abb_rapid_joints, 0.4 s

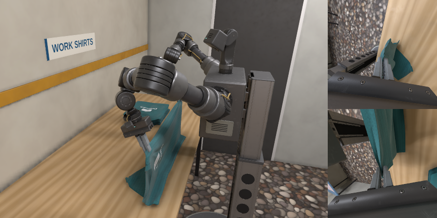R joints 123 35 -108 135 -65 44 -77, 305 -211 256, -41 0 -91, 91 0 -41, 7. L joints 143 54 -139 129 -83 41 59, 303 406 255, -41 0 -91, 91 0 -41, 4. Torso joints 719. Base. Camera 28 1229 749, 23 -91 -35, -97 -26 3
T_ROB_R: MoveAbsJ [123.5,34.5,-108.4,135.5,-65.4,43.9,-76.9], vmax, fine, tool0;
T_ROB_R: g_MoveTo 7.2;
T_ROB_L: MoveAbsJ [142.9,54.3,-139.2,129.3,-83.0,41.5,59.2], vmax, fine, tool0;
T_ROB_L: g_MoveTo 4.2;
Set_torso [719.2];
Set_base [0.0,0.0,0.0];

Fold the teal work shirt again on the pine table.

T_ROB_R: MoveAbsJ [123.1,35.8,-106.2,140.1,-62.6,46.2,-71.1], vmax, fine, tool0;
T_ROB_R: g_MoveTo 5.3;
T_ROB_L: MoveAbsJ [145.6,56.0,-140.3,134.2,-83.6,44.4,61.5], vmax, fine, tool0;
T_ROB_L: g_MoveTo 0.0;
Set_base [0.1,0.0,0.0];
